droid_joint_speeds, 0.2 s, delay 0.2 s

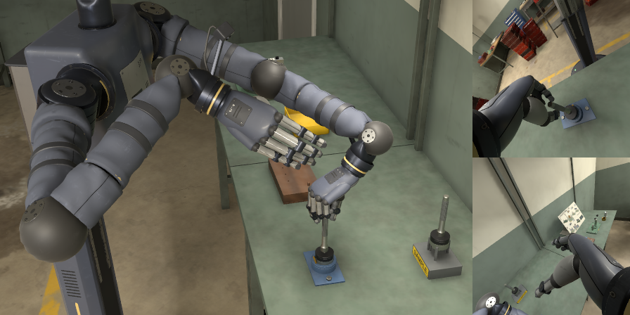R joints 73 70 -45 138 -130 87 -54, 509 -251 506, 63 50 -60, 64 -76 3, 96, tips 15 -12 123, 21 106 124, 4 106 125, -13 107 122, -28 104 102. L joints 70 -3 -74 35 98 -99 -115, 537 -16 154, 0 0 -100, 88 47 0, 10, tips 15 -29 125, 15 -65 125, 6 -43 72, -10 -41 64, -22 -40 58. Torso joints 862. Base. Camera 634 -1154 1023, -21 82 -53, 97 22 -5

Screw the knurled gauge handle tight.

[-0.03, 0.06, 0.02, 0.00, 0.02, -0.06, -0.01, 0.00, 0.000, 0.000, 0.000, 0.000, 0.000, 0.000, 0.000, 0.000, 0.000, 0.000, 0.000, 0.000, 0.000, 0.000, 0.000, -0.33, 0.72, 0.16, 1.33, -0.31, 1.17, 2.13, 0.89, 0.000, 0.000, 0.000, 0.000, 0.000, 0.000, 0.000, 0.000, 0.000, 0.000, 0.006, 0.001, -0.002, 0.005, 0.004, 0.001, 0.000, 0.000, 0.00]
